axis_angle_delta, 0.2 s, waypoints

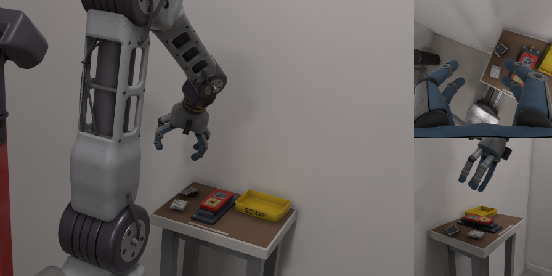R 743 95 178, 32 39 -86, 44 -87 -23, 81, tips 18 -52 147, 18 45 146, -18 45 146, -18 -45 146. Camera -424 -529 678, 85 40 -34, 45 -89 8

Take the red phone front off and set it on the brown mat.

position: 2.5 -3.2 -1.0; rotation: -0.54 0.26 -0.80 9.3; gripper: 6.5; thumb: 0.0 0.8 -0.1; index: 0.0 -0.8 -0.9; middle: 0.0 -0.8 -0.9; ring: 0.0 0.8 -0.9
